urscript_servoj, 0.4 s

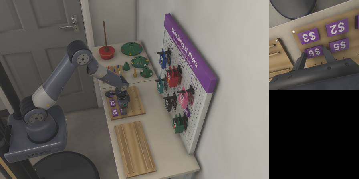R joints -12 53 87 0 40 13, 517 99 16, 0 0 -100, 2 100 0, 55. Torso joints 527. Base. Camera 336 -869 1177, 18 68 -71, 97 -26 0
servoj([-0.2131, 0.9185, 1.5178, 0.0006, 0.7013, 0.2287])
rq_move(127)
set_torso([0.527])
set_base([0.000, 0.000, 0.0000])

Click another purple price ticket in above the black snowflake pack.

servoj([-0.2128, 0.8991, 1.5162, -0.0013, 0.7237, 0.2296])
rq_move(150)
